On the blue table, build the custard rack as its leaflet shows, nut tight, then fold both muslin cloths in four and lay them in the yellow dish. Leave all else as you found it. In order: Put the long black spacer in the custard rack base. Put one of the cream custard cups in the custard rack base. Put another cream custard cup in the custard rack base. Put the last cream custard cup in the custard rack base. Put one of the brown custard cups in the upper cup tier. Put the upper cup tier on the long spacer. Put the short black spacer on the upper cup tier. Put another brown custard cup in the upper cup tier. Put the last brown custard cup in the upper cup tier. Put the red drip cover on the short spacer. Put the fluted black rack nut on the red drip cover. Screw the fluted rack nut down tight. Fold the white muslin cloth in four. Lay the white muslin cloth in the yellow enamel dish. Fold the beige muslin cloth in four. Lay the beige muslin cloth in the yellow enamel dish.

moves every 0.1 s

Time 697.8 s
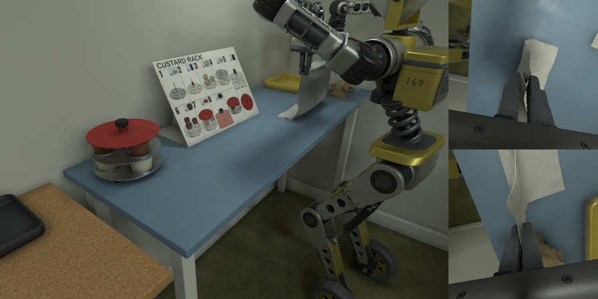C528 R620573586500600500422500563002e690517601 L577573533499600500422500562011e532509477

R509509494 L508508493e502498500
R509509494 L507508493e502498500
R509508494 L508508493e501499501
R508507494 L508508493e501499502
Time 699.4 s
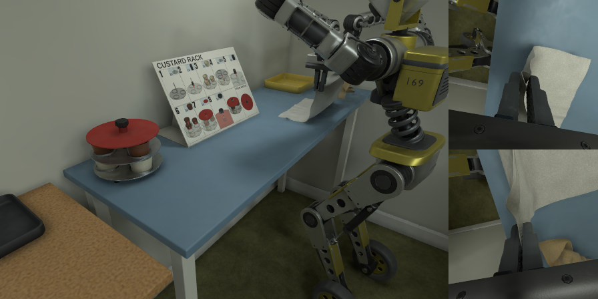C528 R633585576500600500422500563002e700522601 L589586523500600500422500562011e534508482

hold
hold
hold
R497501504500500499500 L496501503499501499500
R494503506499500498500 L493503505498501498500
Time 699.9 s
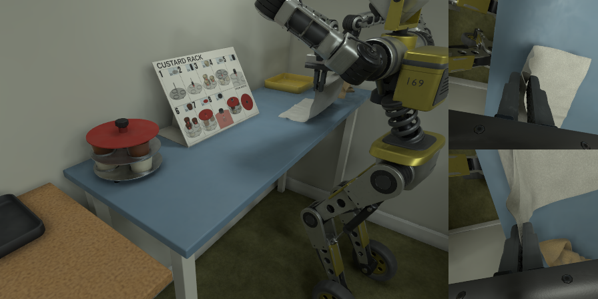C528 R632586577501600500422501563002e699522601 L589586523501600499422501563011e534509482

R492504507498500497500 L492504506498500498500
R492504507499500497500 L492504506498500498500
R493504506499500498500 L492504506498500498500
R493504506499500498500 L492504506498500498500
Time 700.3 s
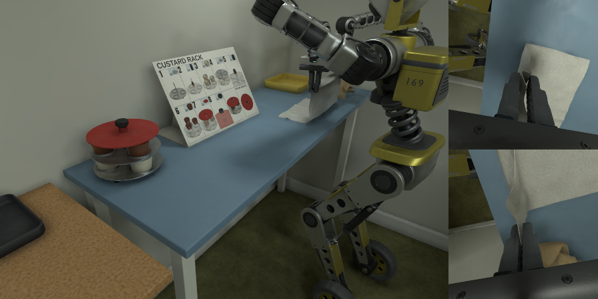C528 R629588580504600497423505563002e695523603 L585588526504600496422506563010e532512482

R493503506498500498500 L493503506
R493504506498499497500 L493503505498500498500
R493504506499499497500 L493504505498500498500
R493505506499500498500 L492505506498500498500
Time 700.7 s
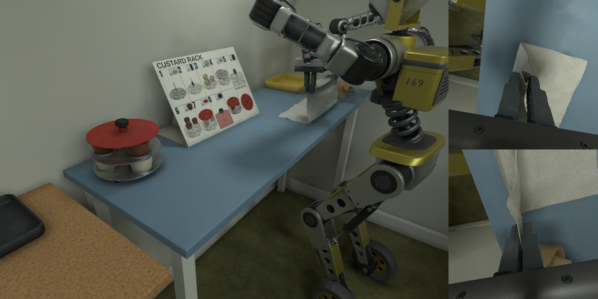C528 R625589582508600494422510562002e690523604 L582590528507600493423510563010e530515482

R493505506498500498500 L492505507498500498500
R492506507498500497500 L492506506498500497500
R492507507498500497500e487499501 L492507506498500497500
R492507506498500497500 L492507506498500497500e498506502
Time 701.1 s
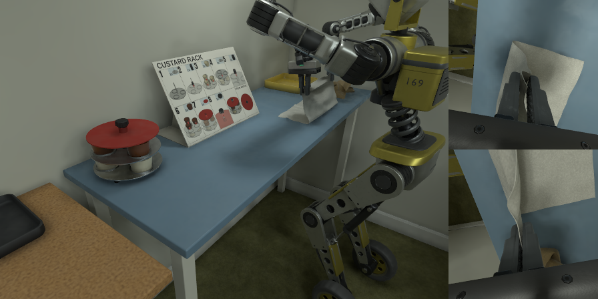C528 R622592585512599491423515562002e685523605 L579592531512599490423516562010e529519483

R492507507498500497500 L492507506498500498500e499504503
R492508507498500497500 L492507506498500498500
R493508506498500497500 L492508506498500497500
R493507506498500497500 L492508506498500497500
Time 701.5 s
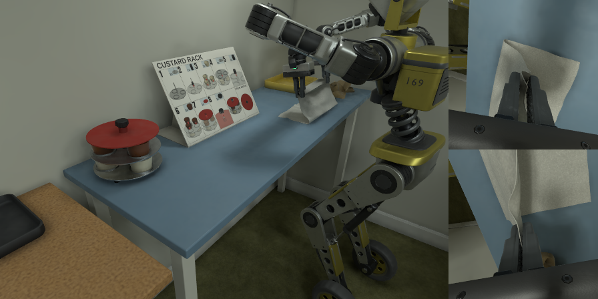C528 R619596588516598488424521562002e679525605 L575596534516598487424521561010e528522484

R492507506498499497500 L492508506497500498500
R493508506498500497500 L493508506497501498500
R494508506498500498500 L493508505498500497500
R494508505498500498500 L494507504498500497500
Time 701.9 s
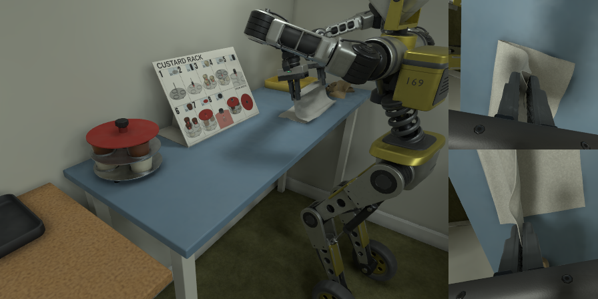C528 R615599590520597484425525561002e674527606 L572599537520596483425526561010e527526486

R494507504498500497500 L494507504498500497500
R495507505498500497500 L494507504498500498500
R495508505498500497500 L494508504498500498500
R495508504498500497500 L495508504498500497500
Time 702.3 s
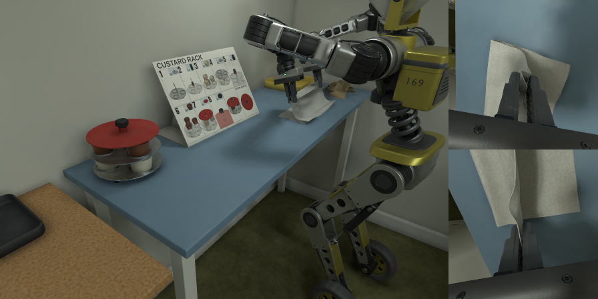C528 R613603592524595481426531560002e669529606 L570602539524595480426531560010e526529487

R495508504498500497500 L495508504498500497500
R495507504498500497500 L495508504498500498500
R495508504497500497500 L495508504497500498500
R495507504498499497500 L495507504498500497500
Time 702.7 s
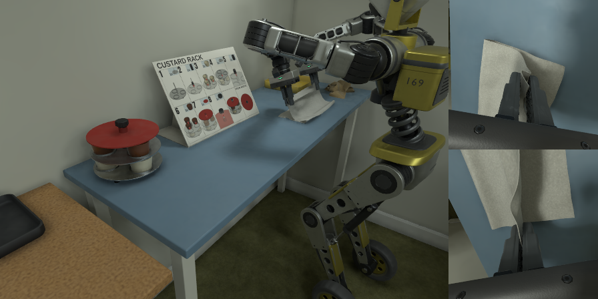C528 R611606594529593477428537559002e664532606 L568606541528593477428537558010e526533489

R497505503 L496504502499500498500
hold
L500500500
hold
hold
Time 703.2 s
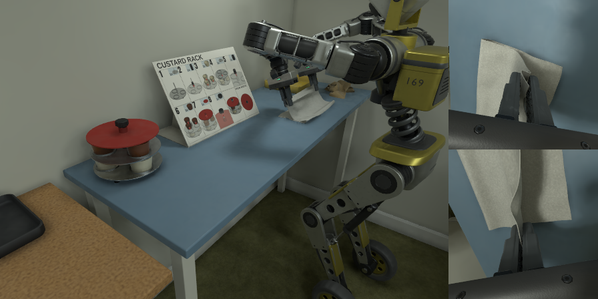C528 R610607595529593477428537558002e662533606 L567607541529593476428538558010e526534490

R504494497501501501500 L504494496501500502500
R509489494502501503500 L509489493502500503500
R511487492502500504500 L511487491503500504500
R510487492502500503500 L511488491503500504500
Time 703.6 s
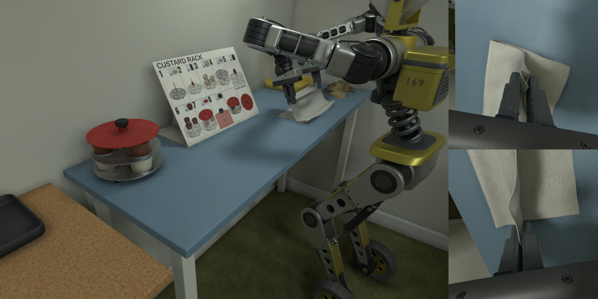C528 R613603592525595480427533560002e668531606 L570603538525594479427533559010e526530488

R509487492502500503500 L510488492503500503500e502485493
R510487492503500503500e515489498 L510488492503500503500
R510488492503500503500e516489498 L511488491502500504500
R510489492502500503500e515491498 L511488491502500504500
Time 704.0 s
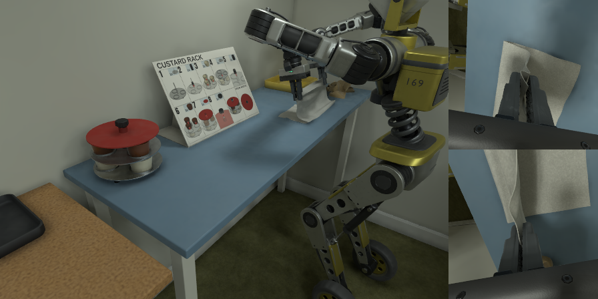C528 R617597589521597484425526561002e675526606 L575598535520597484425526561010e527524485

R511490492502500503500e517495499 L511489491503500503500
R511490492502500503500e517495498 L511490491503500503500
R510491492503500503500 L511492491502500504500
R510493492503500503500 L511493492502500504500
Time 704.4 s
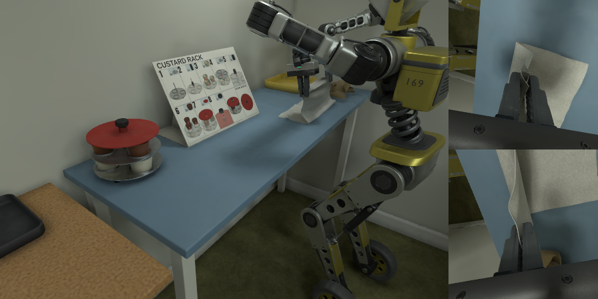C528 R622593585516598487424520562002e682524605 L580593531515598488424519562010e529520483

R510494493503500504500 L510494492503500503500
R510495492503500504500 L510495492503500503500
R510496492503500503500 L510496491503500503500
R510496492502500503500 L511496491502500504500
